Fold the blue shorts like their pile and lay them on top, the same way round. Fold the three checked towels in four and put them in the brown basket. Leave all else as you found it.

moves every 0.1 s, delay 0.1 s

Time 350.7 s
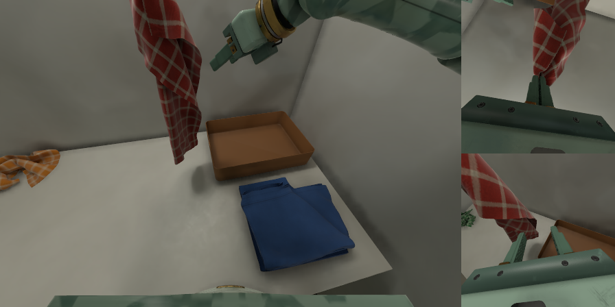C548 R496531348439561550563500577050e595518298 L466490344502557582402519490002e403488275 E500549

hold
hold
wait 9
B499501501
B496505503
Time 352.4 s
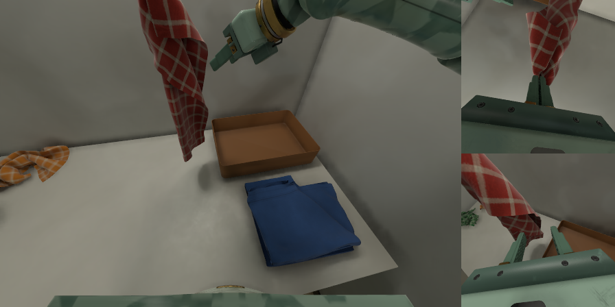C548 R496531348439561550563501577050e596518299 L466490344502557582402519490002e404488277 E500549

B475532517
B473536519
B471537520
L499499499 B469539521
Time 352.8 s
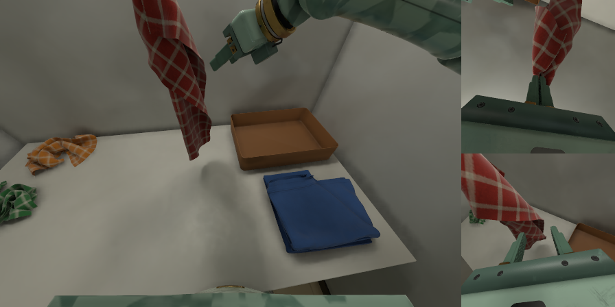C548 R496531348439561550563500577050e597518299 L466490344502557582402519490002e406488278 E500549

B468541522
B469540522
B470539521
B472536520
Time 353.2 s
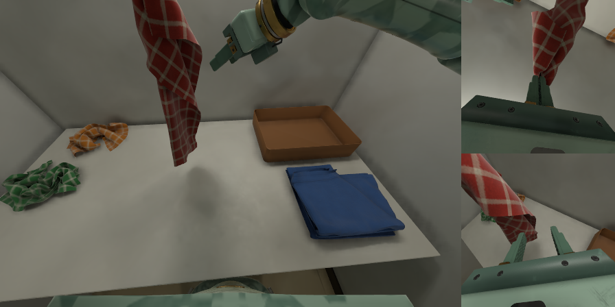C548 R496531348439562550563500577050e598518299 L466490344502557582402519490002e406488278 E500549

B474534518
B476531516
B480527514
B484521512
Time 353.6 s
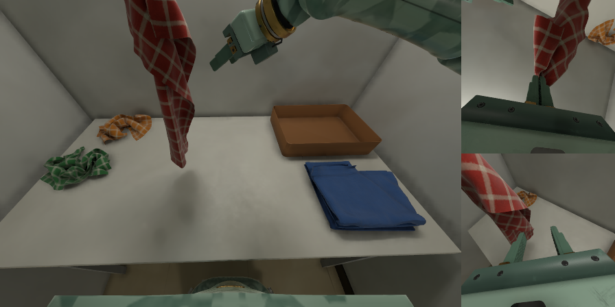C548 R496531348439562550563500577050e597518299 L466490344503557582402519490002e405488277 E500549

B488515509
B493509505
hold
hold
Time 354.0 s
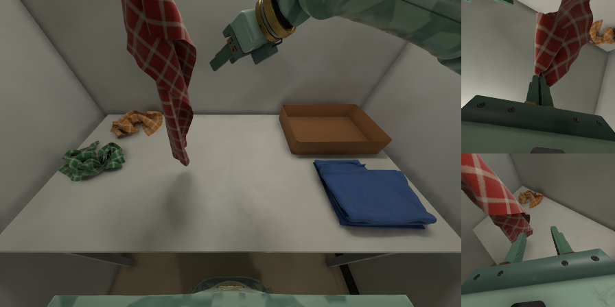C548 R496531348439561550563500577050e595518299 L466489344503557582402519490002e404489276 E500549

hold
hold
hold
hold
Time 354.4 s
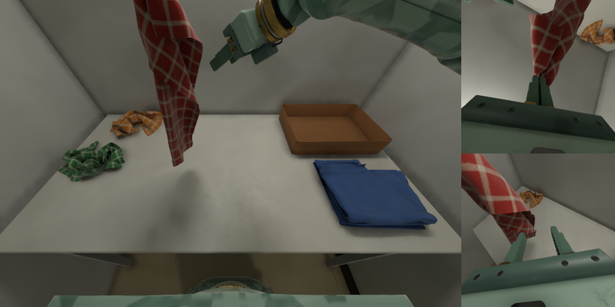C548 R496531348439561550563500577050e595518298 L466490344502557582402519490002e403488275 E500549

hold
hold
hold
hold
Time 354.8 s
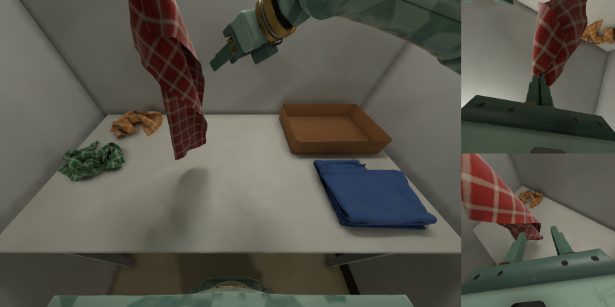C548 R496531348439561550563500577050e595518298 L466490344502557582402519490002e403488275 E500549

hold
hold
hold
hold
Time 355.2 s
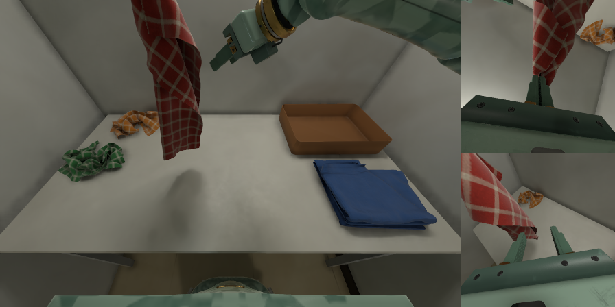C548 R496531348439561550563500577050e595518298 L466490344502557582402519490002e403488275 E500549

hold
hold
hold
hold
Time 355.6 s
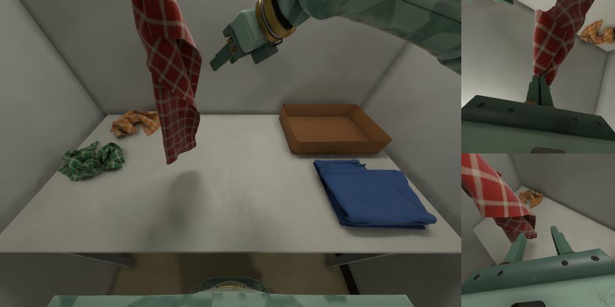C548 R496531348439561550563500577050e595518298 L466490344502557582402519490002e403488275 E500549

hold
hold
hold
hold
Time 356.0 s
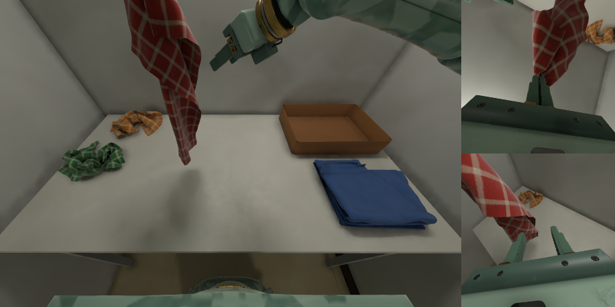C548 R496531348439561550563500577050e595518298 L466490344502557582402519490002e403488275 E500549

hold
hold
hold
hold
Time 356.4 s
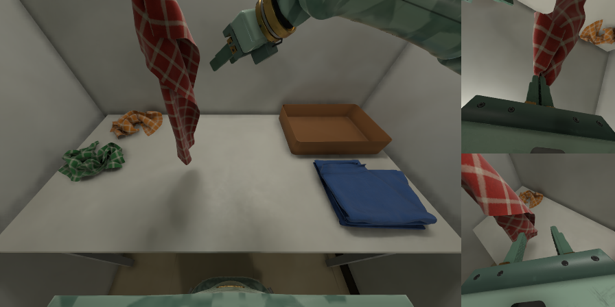C548 R496531348439561550563500577050e595518298 L466490344502557582402519490002e403488275 E500549

hold
hold
hold
hold
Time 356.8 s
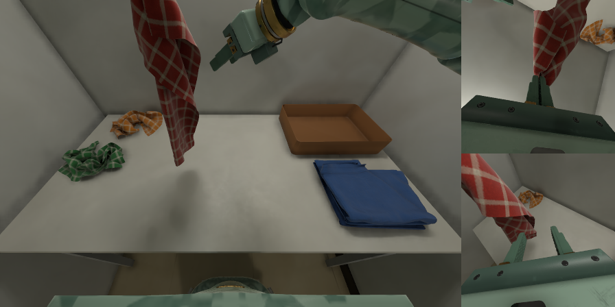C548 R496531348439561550563500577050e595518298 L466490344502557582402519490002e403488275 E500549

hold
hold
hold
hold
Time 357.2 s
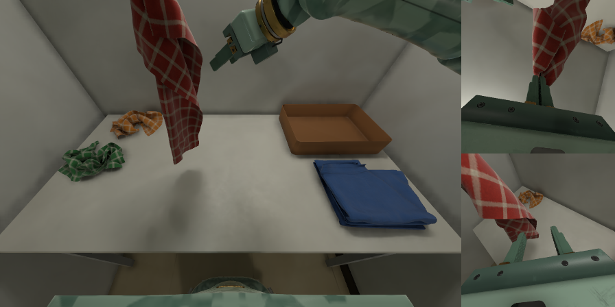C548 R496531348439561550563500577050e595518298 L466490344502557582402519490002e403488275 E500549

hold
hold
hold
hold
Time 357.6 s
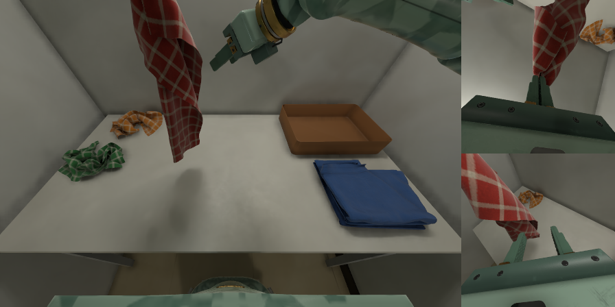C548 R496531348439561550563500577050e595518298 L466490344502557582402519490002e403488275 E500549

hold
hold
hold
hold
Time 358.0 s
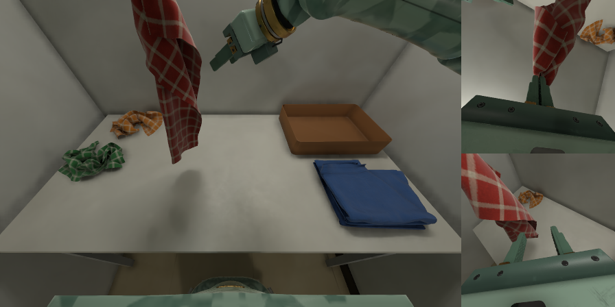C548 R496531348439561550563500577050e595518298 L466490344502557582402519490002e403488275 E500549

hold
hold
hold
hold
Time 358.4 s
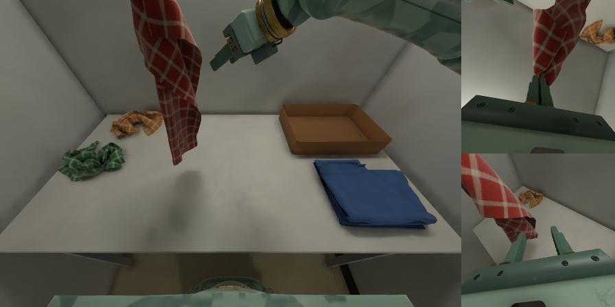C548 R496531348439561550563500577050e595518298 L466490344502557582402519490002e403488275 E500549

hold
hold
hold
R502500497 L501501500498497497500
